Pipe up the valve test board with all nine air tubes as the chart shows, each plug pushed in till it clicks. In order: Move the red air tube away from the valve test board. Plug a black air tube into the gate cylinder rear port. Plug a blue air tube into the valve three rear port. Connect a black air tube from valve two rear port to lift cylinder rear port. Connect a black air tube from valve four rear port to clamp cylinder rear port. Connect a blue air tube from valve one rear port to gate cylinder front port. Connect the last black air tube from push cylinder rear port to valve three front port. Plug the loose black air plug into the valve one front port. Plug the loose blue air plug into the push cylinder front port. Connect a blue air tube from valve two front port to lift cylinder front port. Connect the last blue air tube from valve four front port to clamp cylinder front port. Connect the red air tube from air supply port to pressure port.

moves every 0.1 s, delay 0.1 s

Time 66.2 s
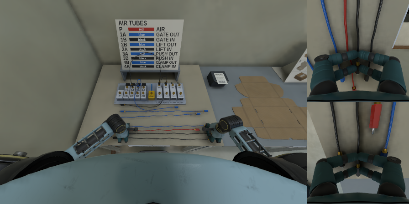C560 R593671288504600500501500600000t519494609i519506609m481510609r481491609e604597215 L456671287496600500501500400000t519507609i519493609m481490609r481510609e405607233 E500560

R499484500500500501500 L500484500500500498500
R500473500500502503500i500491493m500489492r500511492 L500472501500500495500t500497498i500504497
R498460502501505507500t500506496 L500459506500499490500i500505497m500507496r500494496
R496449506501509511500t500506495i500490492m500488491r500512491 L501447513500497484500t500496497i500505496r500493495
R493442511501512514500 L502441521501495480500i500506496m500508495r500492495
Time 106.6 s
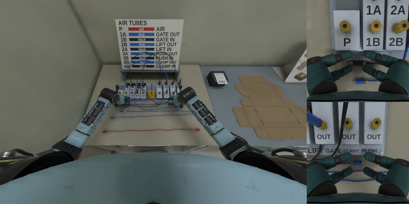C560 R543660340500594534600500501022t519481609i519519609m481519609r481482609e583611256 L444665344501593537600499498021t519520610i519483609m481482609r481518609e417611253 E500560

Lt500499500
L501496504499500500500
L500496501496500501500
L500495496492500501500t500499499
R500501500 L500494492487500501500i500498501
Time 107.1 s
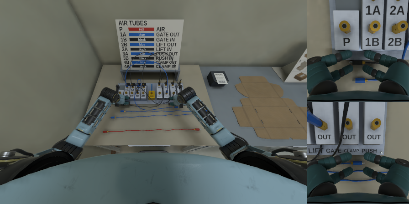C560 R543660340500594534600500501022t519481609i519519609m481519609r481482609e583611256 L444664344501594535600500499022t519519610i519481610m481482609r481518609e417611253 E500560

L500495488483500501500
L501496486481500500500i500500499
L501497487480499500500i500501499
L500497489480499500500i500502499
L500498491481499500500i500502499
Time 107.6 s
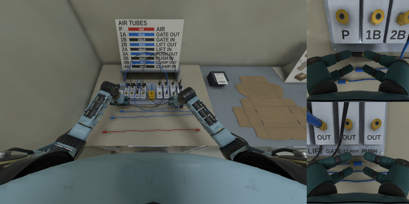C560 R543661340500594534600500501022t519481609i519519609m481519609r481482609e583611255 L445663339500599512600500500022t519518609i519480610m481482609r481518609e419610259 E500560

L500499493484499500500i500501499
L500499494488500500500
L501499495493500500500
hold
hold
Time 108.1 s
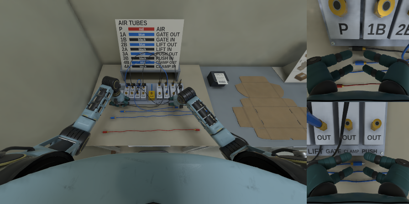C560 R543661340500594534600500501022t519481609i519519609m481519609r481482609e583611255 L445663336500600493600500500020t519518609i519482609m481482609r481518609e423608266 E500560

hold
R500508501500498500500 L499507496
R500516502500496500500 L498514494
R500520502 L498517493
R500517500 L499515495
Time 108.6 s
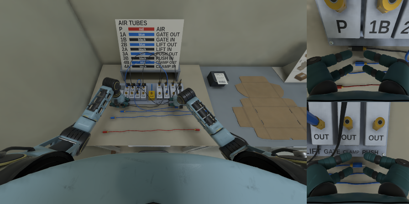C560 R543664340499594534600500504022t519481609i519519609m481519609r481482609e582611255 L444665335500600492600500500020t519518609i519482609m481482609r481518609e423608266 E500560

R500511499 L500511498
R500507499 L500507499
R504504499 L496504499
R510502499 L490501499
R522501499 L479501499
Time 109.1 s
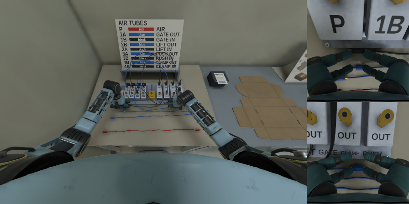C560 R543668341499594534600500505022t519481609i519519609m481519609r481482608e582612255 L444669334500600493600500500020t519518609i519482609m481482609r481518609e423609265 E500560

R532501500 L469501499e484494498
R539501500r500500501 L463501499e481493498
R541500499 L461500498
R542500499r500500502 L460500498
R543500499 L460500498
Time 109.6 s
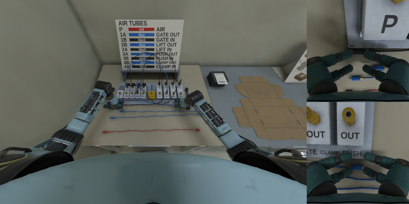C560 R557668341498594534600500504022t519481609i519519609m481519609r481480609e588610253 L431669334500600493600499500020t519518609i519482609m481482609r481518609e417607264 E500560

R543501499e523489494 L460501498
R541501499 L462500498t500500501
R534501500 L468500498
R524500500 L476500499
R514495499 L487495499
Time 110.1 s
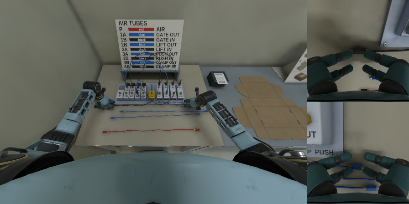C560 R572668341498594534600500504022t519481609i519519609m481519609r481481609e597606250 L416669334501600493600499500021t519519609i519482609m481482609r481518609e411605262 E500560

R508490499500498499500r500502500 L494490499500501501500
R503488499498492499500 L498487499501507501500
R501488499496485499500 L500487499503515500500
R500490499494480499500 L501489499504521500500
R500492499493478499500r500500499 L501491499504523499500
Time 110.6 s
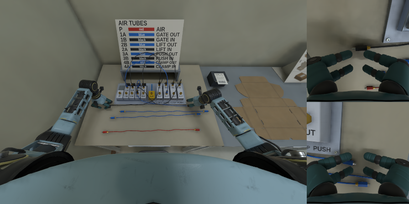C560 R575664340496595531599499515022t519481609i519519609m481519609r481482610e600604250 L413665334499600494600500490021t519518610i519482609m481482609r481518609e408603261 E500560

R499493499493477499500r500499499 L501492499504524499500
R499493499494477498500 L501492500503524499500
R499493499494477498500 L502493500503524499500
R499494498494477497500 L502493500503524498500
R499494498494477497500 L502494500502524498500
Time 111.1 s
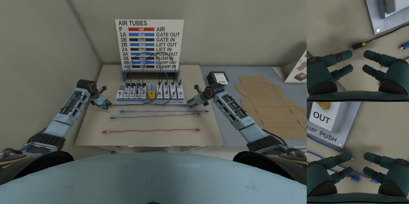C560 R574662340490598520589499546022t519481609i519519609m481519609r481481609e603600256 L414662334499600500590501457021t519518610i519482609m481482609r481518609e404602258 E500560

R497495498495477497500 L502494500502524498500
R497495497496477497500 L502495501501524499500
R497496497496477497500 L503495501501524499500
R496496497496477496500 L504496502501524499500
R496497497496477496500 L504496502501524499500
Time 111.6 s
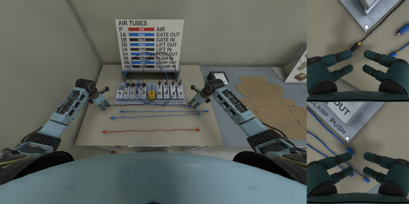C560 R573660339490599510568500573022t519481609i519519609m481519609r481481609e603598261 L415660334502600502570500428021t519518610i519482609m481482609r481518609e401600258 E500560

R495498496497476496500 L504497502500524499500
R495498496497476496500 L505498502500524500500
R495498495498476496500 L505498502500524500500
R495498495498477496500 L505498503500524500500
R495499495499477497500 L505499503500524500500
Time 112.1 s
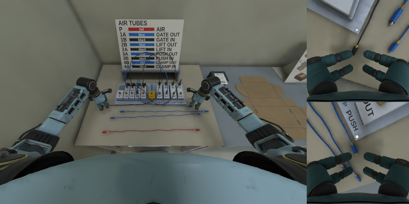C560 R572659338494600503539500592022t519481609i519519609m481519609r481481609e603596265 L417659336503600502540500409021t519518610i519482609m481482609r481518609e400598260 E500560

R494500495499477497500 L506500503500524501500
R494500494499477497500 L506500503500524502500
R494501493499477496500 L507500503499523502500
R495501494499480497500 L506500503500520502500
R496501496500484498500 L505500502500516502500
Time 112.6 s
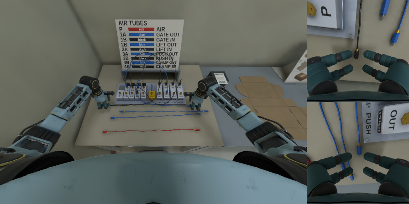C560 R569659335499600500506500600022t519481609i519519609m481519609r481481609e603595266 L420659338501600500507500400021t519518610i519482609m481482609r481518609e400596263 E500560

R497500497 L502500501500510501500
hold
R499499498500499500500
R500500499
hold
hold
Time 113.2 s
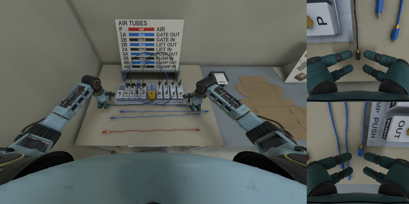C560 R568660335500600500495500600022t519481609i519519609m481519609r481481609e603595267 L420660338500600500495500400021t519518610i519482609m481482609r481518609e401596264 E500560

R492499502500504500500
R485499505500508500500
R479499506500511500500
R480500506500511500500
R486499504500508500500
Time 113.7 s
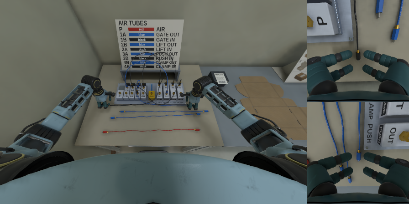C560 R563660337500600500504500600022t519481609i519519609m481519609r481481609e600596269 L420660338500600500495500400021t519518610i519482609m481482609r481518609e401596264 E500560

hold
hold
R500500499
hold
hold
hold
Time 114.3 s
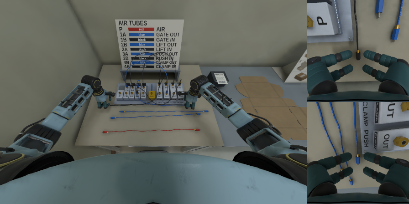C560 R561660338500600500509500600022t519481609i519519609m481519609r481481609e597597270 L420660338500600500495500400021t519518610i519482609m481482609r481518609e401596264 E500560

R505511498501500507500t500505500i500495500m500495500r500504500 L504511498500497493500t500498500i500502500m500502500r500498500
R509522496502500513500t500503498i500496498m500496498r500504498 L507522498500494487500t500497498i500504498m500504498r500496498
R509527496502500513500t500504500i500496500m500496500r500504500 L507527498500494487500t500496500i500504500m500503500r500496500
R506525497t500503498i500495497m500495497r500505497 L505524498t500496498i500505497m500505497r500495497
R502518499t500499501i500500501m500501501r500499501 L502518499t500500501i500500501m500500501r500500501
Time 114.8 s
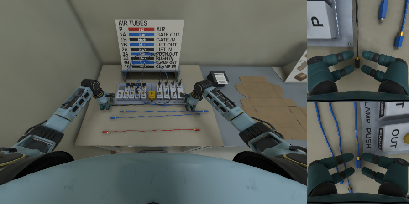C560 R563666337489599501509500600013t519485608i519515608m481515608r481485608e598598267 L422666338511599500501500400014t519515609i519485608m481485609r481515609e402598264 E500560

R500512499t500502498i500496498m500496498r500504498 L501513499t500500501i500500501m500500501r500500501
R500506499t500500501i500501502m500501502r500499502 L500507498
R500502498 L500502497
R500500496 L500500494t500500499
R500499494 L500499492
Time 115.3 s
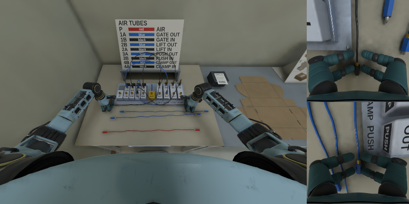C560 R563671337487599501509500600011t519486609i519513609m481514608r481486609e597599266 L423671337513599500501500400013t519514610i519486609m481485609r481514609e404599263 E500560

R500499494 L500499492
R501500495500500499500e503498500 L500499493
R501501497499500495500 L500500495500500504500
R500501498499500491500 L500501497500500509500
R499502499499500488500 L501502499500500513500
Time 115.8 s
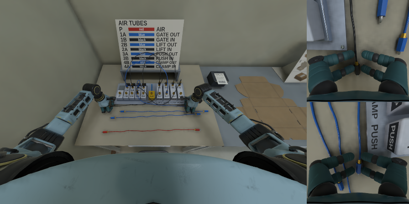C560 R563671335490600501509500600012t519486609i519514609m481514609r481486609e599599266 L423671335510599500501500400013t519514609i519486609m481485609r481514609e403599261 E500560

R499502499499500487500 L501502500500500514500
R500501499499500490500 L501501499500500510500
R500500499
hold
Ri500501500
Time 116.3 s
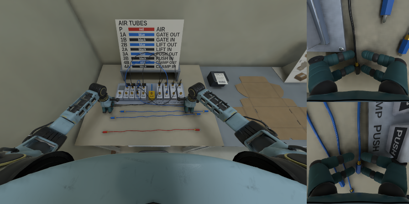C560 R563671335504600500509500600011t519486609i519513609m481514609r481486609e596599269 L422671335496600500501500400012t519514609i519486609m481485609r481514609e404600263 E500560

hold
Ri500502501 Li500499500
hold
hold
R500501499
hold
Ri500503502 Li500499501
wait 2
Rt500505500i500496501m500495500r500505500 L500500500t500495501i500505501m500505500r500495500
R500501500 Lt500495500i500505500
Rt500505500i500496501m500495500r500505500 Lt500495500i500505500m500505500r500495500
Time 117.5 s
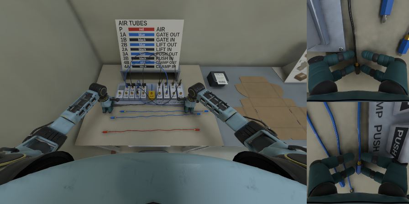C560 R563672335504600500509500600010t519487609i519513608m481513609r481487609e595599269 L422671335496600500501500400011t519513609i519486609m481486609r481513609e404600263 E500560

Rt500505500i500496501m500501500r500500499 Lt500495500i500505500m500500499r500500499
Rt500505500i500495500r500500499 Lt500495500i500505500m500499499r500500499
Rt500505501i500495500m500501500 Lt500495500i500505500
Rt500505500i500494500 Lt500494500i500506499
R500500499t500503498i500496497m500497498r500503498 Lt500496499i500502499
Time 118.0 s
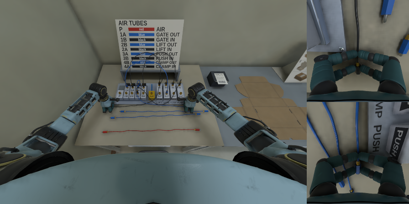C560 R563672335504600500509500600000t519494610i519508610m481512609r481488609e595599269 L422672335496600500501500400000t519506610i519492611m481488609r481512609e404600263 E500560

Rt500504496i500494495m500494497r500505497 Lt500496496i500507495m500505497r500495497
Rr500505498 Lm500506497r500494497
Lt500496496
Lr500496498
hold
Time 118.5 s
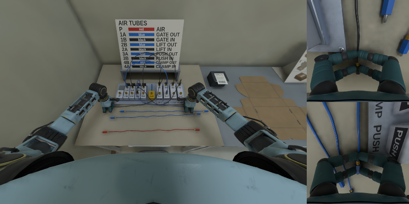C560 R563672335504600500509500600000t519495610i519508610m481510608r481490609e595599269 L422672335496600500501500400000t519506610i519492611m481490608r481510608e404600263 E500560

hold
R500496499
R500492499
R500486499
R500483499i500493496r500505498
R500486500t500505497i500493495m500495497r500505497
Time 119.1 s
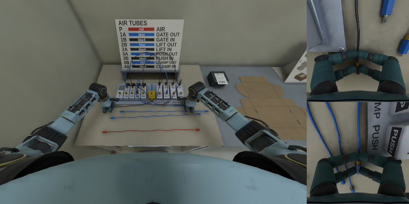C560 R563669335504600500509500600000t519495610i519508610m481510608r481490609e596599269 L422672335496600500501500400000t519506610i519492611m481490608r481510608e404600263 E500560

Rt500505496i500492494r500506496
Ri500491494m500494496
R500499499t500506495i500491493m500493495r500507495
Ri500490493
Ri500490492m500492494r500508494
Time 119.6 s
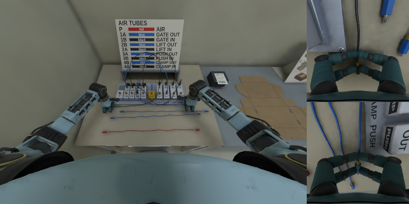C560 R563666335504600500509500600000t519495610i519508610m481510609r481490609e597598269 L422672335496600500501500400000t519506610i519492611m481490608r481510608e404600263 E500560

R500499499 L500499499
R500495499 L500495499
R500488499 L500488499
R500477499500502502500 L500477499500498499500
R500466500501504504500 L501466500500495496500e488490500
R499454503501509508500t500507495i500489492m500491494r500509494 L503454501501490492500e486489499
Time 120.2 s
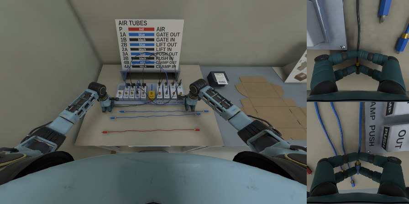C560 R563663335504600500509500600000t519495610i519508610m481510609r481490609e598597269 L422668335496600500501500400000t519506610i519492611m481490608r481510609e403599262 E500560

R498446506502512512500t500508493i500487490m500489492r500511492 L505446502501485489500
R497447509503514515500t500509492i500486488m500488490r500512490 L507446503502482486500
R497452511504515517500i500485488m500487490r500513490 L509451504502481485500
R497461511505516518500t500510492i500485487m500487489r500513489 L510459505503481485500
R496467511506516518500i500484487m500486489r500514489 L511465506504481485500
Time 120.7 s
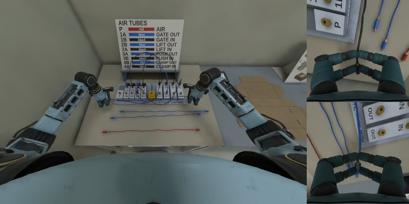C560 R562643338488599504525499597000t519495609i519507610m481509608r481491609e603594267 L425648336511599504521501402000t519506610i519492611m481490608r481510609e398595261 E500560

R496474511506515518500t500510491i500484486m500486488r500514488 L513470506505481484500
R496478510507515518500i500483485r500515487 L514474506506481484500
R496482510508514517500t500511490m500485487 L514478505507482485500
R496485509510514517500 L514481506508482485500
R496488508511514517500t500510491i500484486m500486488r500514488e505505479 L515484506509482485500
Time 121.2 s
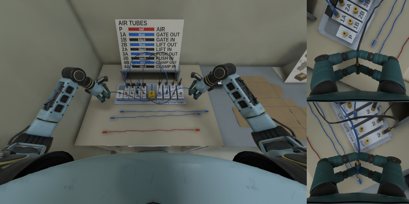C560 R559632343465592518546500589000t519495609i519507610m481509608r481491609e605595263 L430635340530594516547500412000t519506610i519492611m481490608r481510609e397597257 E500560

R496490507511514517500t500511490i500483485m500485487r500515487e503507476 L516486506510483485500
R496492506512514516500t500512489i500482483m500484485r500516485 L517489506511483486500
R496494506513514516500 L516491505512484486500
R496496505513514515500t500511490i500483485m500485487r500515487 L517494505514484486500
R496498505514514514500t500512489i500482483m500484485r500516485 L516495505515485487500
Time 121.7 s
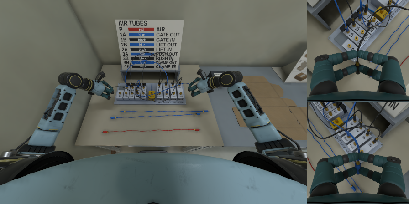C560 R557627347451577540563500578000t519495609i519507609m481509608r481491608e606598253 L437630343541583538568500426000t519506610i519492611m481490608r481510609e400602249 E500560

R496499504514514514500 L516497505516485487500
R496501504515514513500 L516499505516486488500
R496502503515515512500 L515501505517486488500
R495503502516515511500 L515502505517486488500
R495505502516516511500 L514503505518486489500
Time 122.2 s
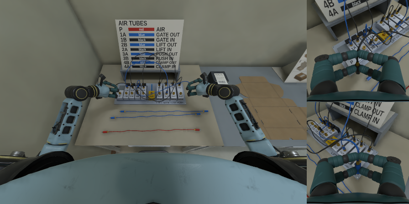C560 R555627350448557564578500563000t519495609i519507609m481509608r481491608e601604241 L444628347544563563582500442000t519506610i519492611m481490608r481510609e409609237 E500560

R495505502516516510500 L513504505518486490500
R495507502516516509500 L512506505518486491500
R495508502516517508500 L511507505519486492500
R495509502516517507500 L510508506519485493500
R495510503516518506500 L508509506519484494500
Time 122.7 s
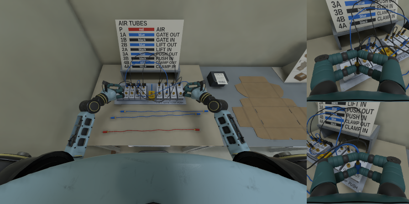C560 R554629352459533585590500544000t519495609i519507609m481509608r481491608e589611230 L449630350537538585592500460000t519506610i519492611m481490608r481510609e423614227 E500560

R495512503515518504500 L507510507518483494500
R494513505515519504500m500484486r500516486 L506512509517483495500
R495516508514520503500 L505515512516482497500
R495519511513520502500 L503517515515482498500
R496521514510517501500 L502519517512484499500
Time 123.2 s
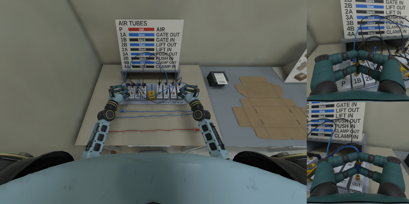C560 R552633355481510598598500519000t519495609i519507609m481509608r481491608e573615227 L451634354517512598599500483000t519506610i519492611m481490608r481510609e434616225 E500560

R496520515507514500500 L501519517509487500500
R498514511 L501514512505492500500
L501507506
hold
Rt500510492i500485488m500487490r500513490
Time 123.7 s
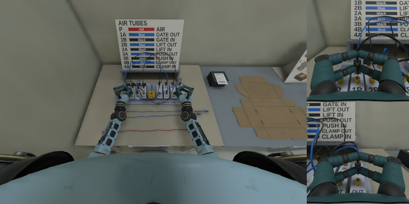C560 R552640360499500600600499501000t519495609i519507609m481509608r481491608e565617233 L451640360500500600600500500000t519506610i519492611m481490608r481510609e439617233 E500560

Rt500507495i500489492m500491494r500509494
Rt500506495i500491493m500492494r500508494
hold
Rm500492494r500508494
R500499500
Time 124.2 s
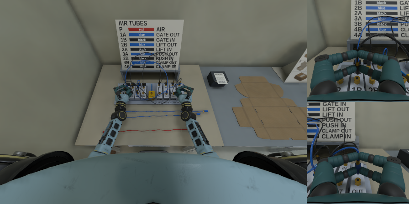C560 R552640360499501600600499501000t519495609i519507610m481509609r481491609e565617233 L451640360500500600600500500000t519506610i519492611m481490608r481510609e439617233 E500560

hold
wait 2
R500500499 L500500499
R500508499 L499504499
R500517498 L498508498
R500518498 L498509498
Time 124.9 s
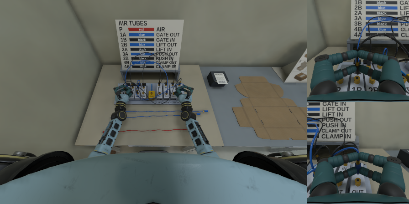C560 R552641360499501600600500501000t519495609i519507610m481510609r481491609e565617234 L451640360500500600600500500000t519506610i519492610m481490608r481510609e439617233 E500560

R500515498 L500509499
R500510499 L500508499
R500508499 L500508499
R500507499500500500500t500507495i500489492
Rt500508494i500488490m500490492r500511492 Li500507495
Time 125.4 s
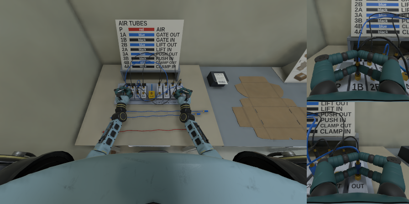C560 R552647360499500600600500501000t519495609i519507610m481510609r481491609e567617237 L451644360500500600600500500000t519506610i519492610m481490608r481509609e437617235 E500560

Rt500509492i500486488m500488490r500512490 Lt500495496i500508494m500505497r500495497
Rt500510491i500485486m500486488r500514488 Li500509494m500506497
Rt500511491i500483485m500485487r500515487 Lt500494496i500509493m500506496r500494496
Rt500512489i500482483m500484485r500517485 Lt500494495i500510493m500507495r500493495
Li500510492r500492495
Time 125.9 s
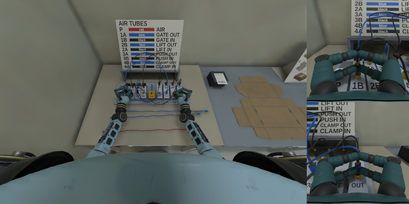C560 R552647361500500600600500500000t519495609i519507610m481509609r481491609e568617238 L451645361500500600600500500000t519505610i519493610m481490608r481510609e437617236 E500560

R500505500 L501505501t500493495i500511492m500508495
R500510502 L501509502m500509494r500491494
R500513502 L501512503t500492494i500512491r500491493
R500515503 L501514503i500512490m500510493r500490493
R500514503r500516485 L501514503r500490492
